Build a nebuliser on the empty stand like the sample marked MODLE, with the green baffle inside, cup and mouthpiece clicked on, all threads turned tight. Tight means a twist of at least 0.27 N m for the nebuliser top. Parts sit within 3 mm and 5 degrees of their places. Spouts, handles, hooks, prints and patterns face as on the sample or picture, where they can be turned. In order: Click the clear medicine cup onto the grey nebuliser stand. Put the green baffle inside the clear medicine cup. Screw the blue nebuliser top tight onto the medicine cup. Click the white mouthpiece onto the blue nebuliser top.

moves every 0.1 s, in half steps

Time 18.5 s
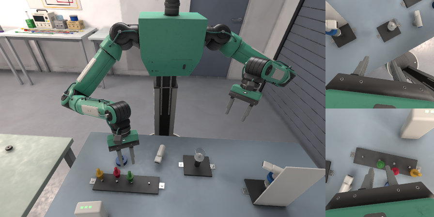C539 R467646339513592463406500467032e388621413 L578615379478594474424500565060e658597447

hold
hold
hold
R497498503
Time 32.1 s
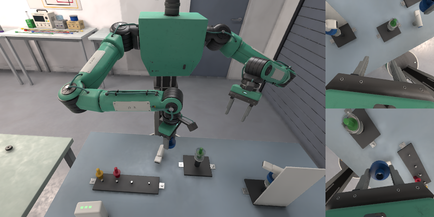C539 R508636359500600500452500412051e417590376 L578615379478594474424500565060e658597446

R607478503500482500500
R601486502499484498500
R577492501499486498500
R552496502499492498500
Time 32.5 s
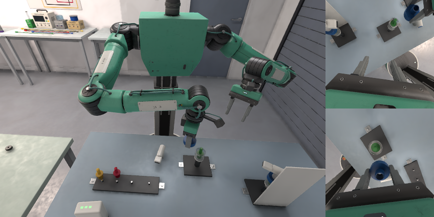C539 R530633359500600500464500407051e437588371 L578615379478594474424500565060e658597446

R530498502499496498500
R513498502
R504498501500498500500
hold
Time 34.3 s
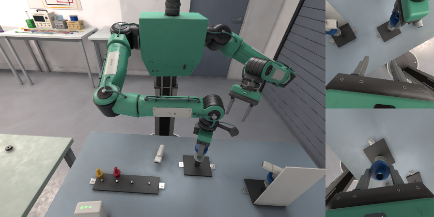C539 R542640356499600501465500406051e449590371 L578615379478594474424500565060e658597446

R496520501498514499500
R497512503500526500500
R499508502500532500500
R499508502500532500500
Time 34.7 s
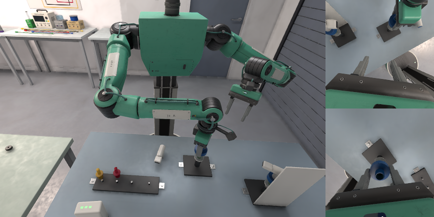C539 R542643355500600499448500414051e449593372 L578615379478594474424500565060e658597446

R496510501500532500500
R497508503502536499500
R495504504500562500500
R495504504500592500500
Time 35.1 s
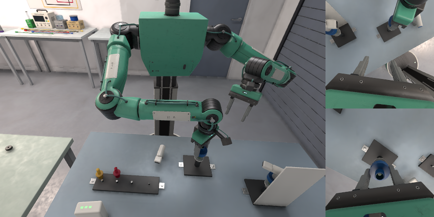C539 R542644355500600499426500433051e450595373 L578615379478594474424500565060e658597446

R495504504502608499500
R495504504502612499500
R495504504500612500500
R495504504500612500500
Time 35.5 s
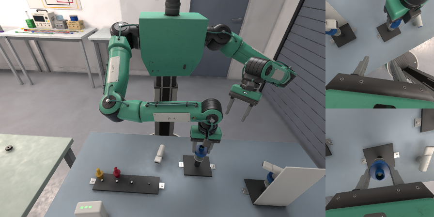C539 R542644355500600499401500516051e451602376 L578615379478594474424500565060e658597446

R495504504502612499500
R495504504502612499500e511528516
R495504504499612498500e504512507
R497504503499612498500e500500500
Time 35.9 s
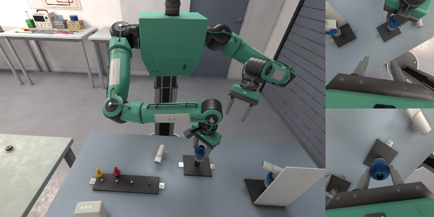C539 R542644355499600500444500583051e453606379 L578615379478594474424500565060e658597446

R497504503499612498500e500500500
R497504503499612498500e498500501
R495504504499612498500e499504502
R495504504499612498500e498502501
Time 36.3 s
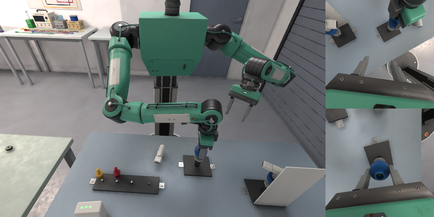C539 R542644355500600500521500598051e453606378 L578615379478594474424500565060e658597446

R495504504500610500500e501504502
R495504504500610500500e500502500
R495504504500612500500e501504502
R497504503500612500500e504510507
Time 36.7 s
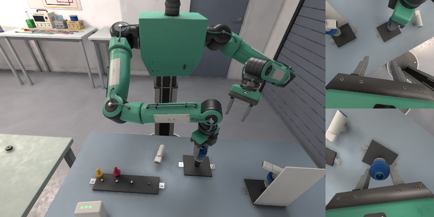C539 R542644355500600500585500552051e453607378 L578615379478594474424500565060e658597446

R495504504500612500500e503506503
R495504504500612500500e499498498
R495504504500612500500e500502500
R495504504500612500500e501502502
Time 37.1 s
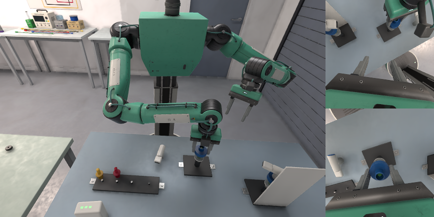C539 R542644355500600500599500484051e453607379 L578615379478594474424500565060e658597446

R495504504500612500500e501504504
R495504504500612500500e501502502
R495504504500612500500e501504502
R495504504500612500500
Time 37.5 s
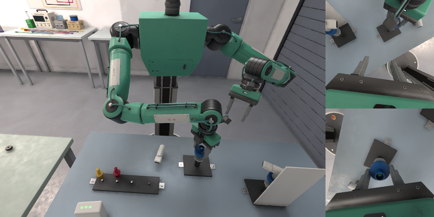C539 R542644355500600500547500412051e453607379 L578615379478594474424500565060e658597446

R495504504500612500500
R495504504499606498500
R495504504499578498500e521542529
R495504504500546500500e532552541
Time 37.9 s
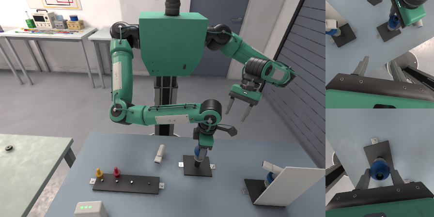C539 R542644355500600500488500401051e456615384 L578615379478594474424500565060e658597446

R495506504500522500500
hold
hold
Re505506505
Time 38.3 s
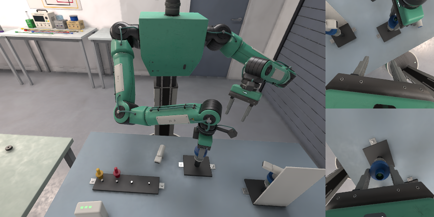C539 R542644355500600500478500402051e459620388 L578615379478594474424500565060e658597446

hold
hold
R495506504500498500515
hold
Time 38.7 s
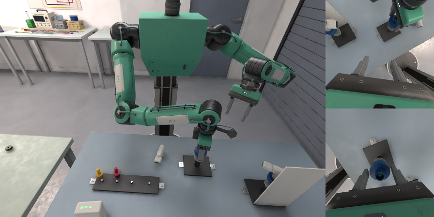C539 R542645356500600500479500402066e460620389 L578615379478594474424500565060e658597446

R496502501500500500500
hold
R499496502500492500500
R499494502500454500500
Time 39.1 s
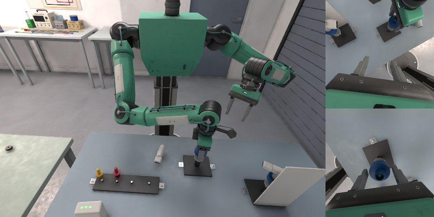C539 R542645356500600500484500401066e459621389 L578615379478594474424500565060e658597446

R499494502500414500500
R498496501498392501500e477454465
R498498501500388500500e470436454
R499496502500390500500
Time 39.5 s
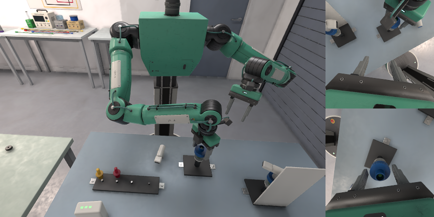C539 R542645355500600500558500419066e455611382 L578615379478594474424500565060e658597446

R497498503500390500500e483454471
R499498502500388500500
R498496501500388500500
R499498502502388499500
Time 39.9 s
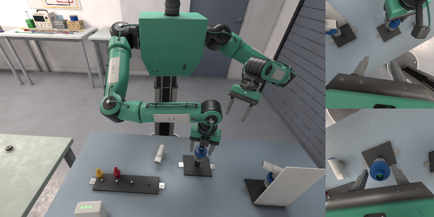C539 R542645355500600500597500477066e452603377 L578615379478594474424500565060e658597446

R499498502500388500500
R499498502500388500500e496466485
R497498503500388500500
R496498501500390500500
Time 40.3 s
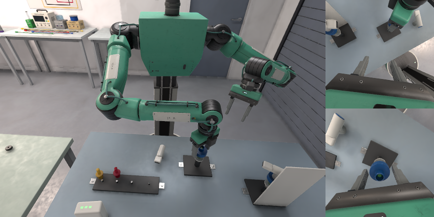C539 R542645356500600500583500555066e450596374 L578615379478594474424500565060e658597446

R497498503500390500500
R499496502500388500500e501470489
R499498502500388500500
R498498501498388501500
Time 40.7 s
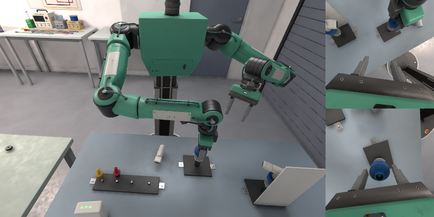C539 R542645356500600500507500600066e449591371 L578615379478594474424500565060e658597446

R499498502500388500500
R499496502500388500500
R499498502500388500500
R497498503498388501500
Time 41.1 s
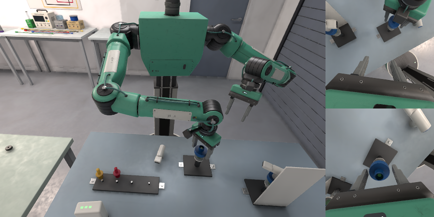C539 R542645356500600500431500573066e449587370 L578615379478594474424500565060e658597446

R496498501498388501500
R499498502500388500500
R499498502500390500500
R498496501500388500500
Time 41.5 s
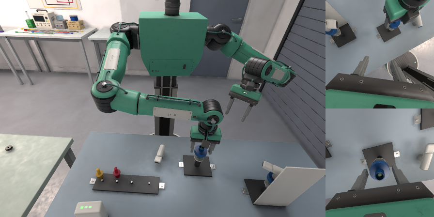C539 R542645355500600500400500500066e449583369 L578615379478594474424500565060e658597446

R497498503500388500500
R499498502500388500500
R499498502500394500500e501480496
R499498502500422500500
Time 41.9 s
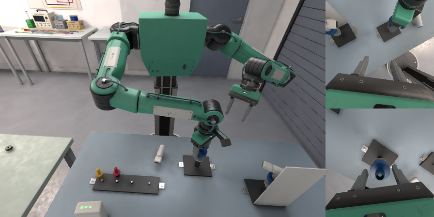C539 R542645355500600500424500435066e450579368 L578615379478594474424500565060e658597446

R499498502499456498500
R496498501499480498500
R496498501500494500500
hold
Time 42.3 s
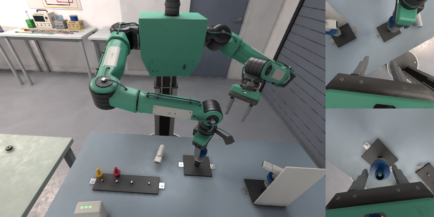C539 R542645355500600500440500420066e449578368 L578615379478594474424500565060e658597446

R499498502500502500477
hold
R497498503500500500500
hold
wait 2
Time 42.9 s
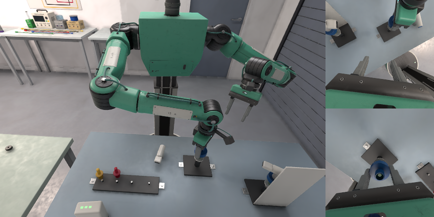C539 R542645355500600500439500421051e449578368 L578615379478594474424500565060e658597446

R499500502500544500500
R499502502500590500500
R499502502500608500500
R497502503500610500500
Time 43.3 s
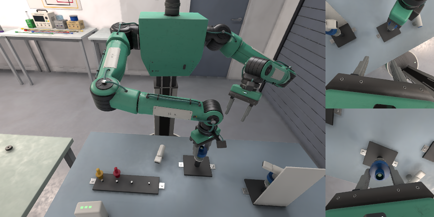C539 R542645355500600500408500460051e449581369 L578615379478594474424500565060e658597446

R497502503500612500500e501514504
R497502503500612500500
R497502503500610500500
R497502503500610500500
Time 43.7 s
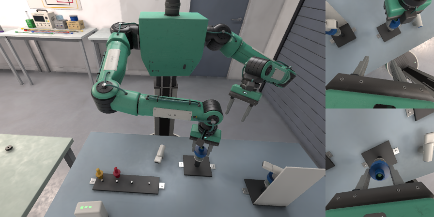C539 R542645355500600500408500539051e449585369 L578615379478594474424500565060e658597446

R497502503500612500500
R497502503500612500500
R497502503501610498500e504524507
R497502503501610498500
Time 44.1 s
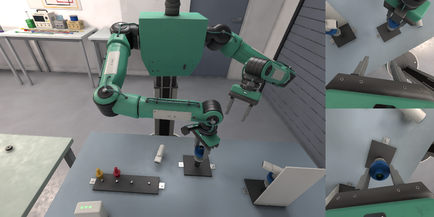C539 R542645355500600500464500593051e449590371 L578615379478594474424500565060e658597446

R497502503500612500500
R497502503500612500500
R497502503500612500500
R497502503500616500500e505526511
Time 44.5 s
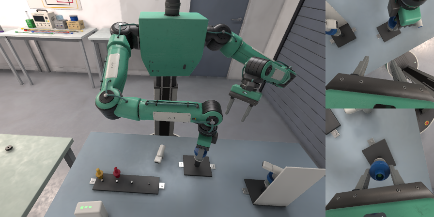C539 R542645355500600500541500591052e450595373 L578615379478594474424500565060e658597446

R497502503500616500500
R497500503499614498500
R497500503499614498500
R498500501500614500500
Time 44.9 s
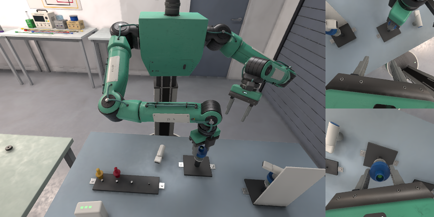C539 R542646356500600500594500533052e451602376 L578615379478594474424500565060e658597446

R498500501500614500500e513530515
R496500501499614498500
R496500501500616500500
R496500501500616500500e507512509
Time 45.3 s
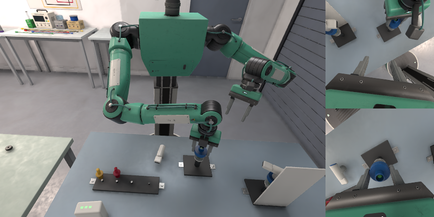C539 R542646356500600500589500455052e453609380 L578615379478594474424500565060e658597446

R496500501499614498500e504506505
R496500501500614500500
R494500502500614500500
R497500503500610500500e517534522
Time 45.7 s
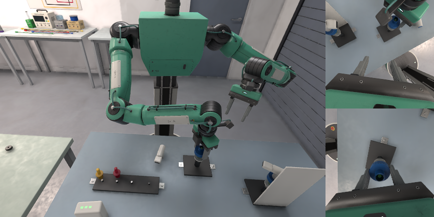C539 R542646355500600501538501408052e455613383 L578615379478594474424500565060e658597446

R497500503500586500500
R497500503500556500500
R499500502498528501500
R499500502500514500500
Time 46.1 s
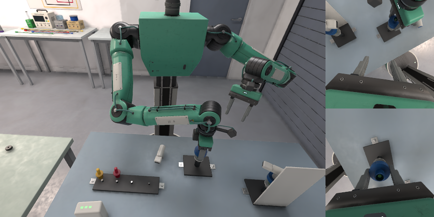C539 R542646355500600500487500401052e457616385 L578615379478594474424500565060e658597446

hold
hold
R497500503500504500515
hold
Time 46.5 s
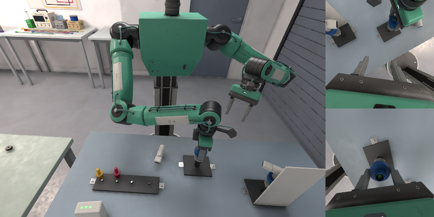C539 R542646355500600500485500401064e457617385 L578615379478594474424500565060e658597446

R499498502
hold
R499484502
R499464502
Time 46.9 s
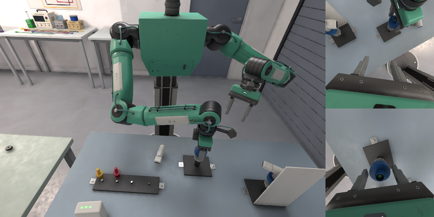C539 R542645356500600500484500401066e457617385 L578615379478594474424500565060e658597446

R496438499
R490414495
R474412481499500498500 L485500500502498499500
R451428460499500496500e471460473 L464502498503496497500
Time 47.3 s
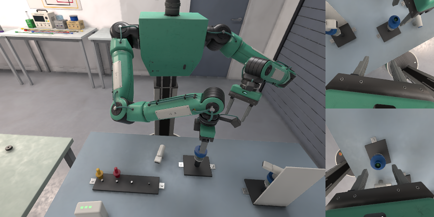C539 R541632354500600500484500401066e458611382 L578615379478594474424500565060e657598445

R430448445e449462475 L437508491505492495495
R420458440499502496500e444468481 L413514487507488494500e432536407
R414466448498502494500e438478487 L401522487509486493500e433510396
R408470462e425482492 L401530489510486493500e433494398
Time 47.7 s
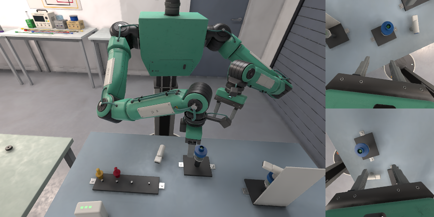C539 R527621342503600499483500401066e446605377 L564618377482596477419500559055e645604427

R402472478499500496500e404468492 L404536490510484493500e431490405
R398476492499502496500e382450494 L404540490509484493500e427490413
R394480501499502496500e371440501 L404540490509486493500e422494423
R393480506501502496500e374438511 L404542490509486493500e417494428
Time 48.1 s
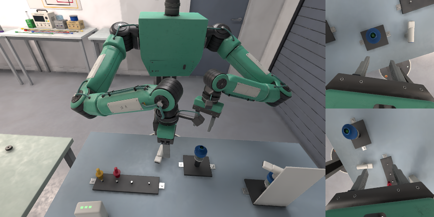C539 R503616337506600498482499402066e422596376 L541627373491598483413500548055e630602408

R393482506500500494500e388458524 L405542490509486495500e415494435
R395484505e404482536 L407544489511484495500e410508447
R397488504499502496500e416494541 L408546491511484495500
R397490503499502496500 L410550490510486497500
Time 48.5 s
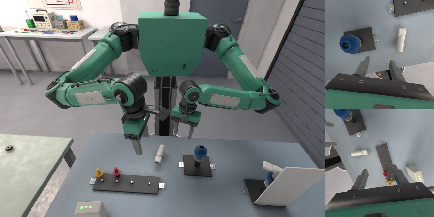C539 R481613338510599498481500402066e400590383 L521637370497600491408501538055e610603396

R396496501499502496500 L414554491510486497500
R398500500501502496500 L419556492510486497500
R413504500 L429552493508486498500
R435504500499500498500 L449540496506490498500
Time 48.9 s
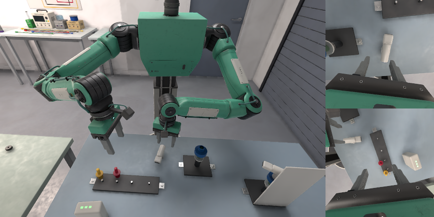C539 R459613337513599498480500402066e384589394 L503649367500600498404500528055e592609392

R463502502 L472522498504494499500
L492508500
R501496502
hold
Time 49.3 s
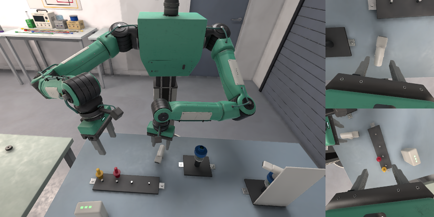C539 R454614337514599497481500402066e381589397 L499652367501600500403501526055e587610392

hold
hold
R503498503
R507498502
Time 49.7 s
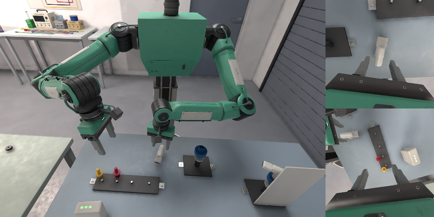C539 R454613337514599497480500402066e380589397 L499652367500600500403500526055e587610392

hold
hold
hold
hold
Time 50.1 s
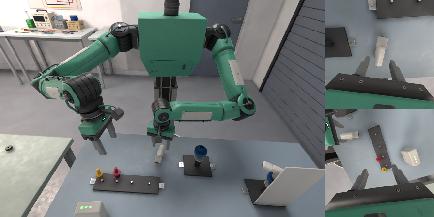C539 R455614336514599497480500402066e381589396 L499652367500600500403500526055e587610392

L502516499
L502534499
L504548499
L502550501
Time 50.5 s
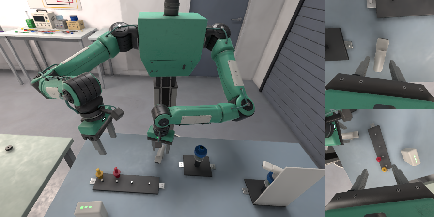C539 R455614336514599497480500402066e381589396 L499660366500600500403500526055e587612393

L502546501
L501536502
L501520502
L501508502
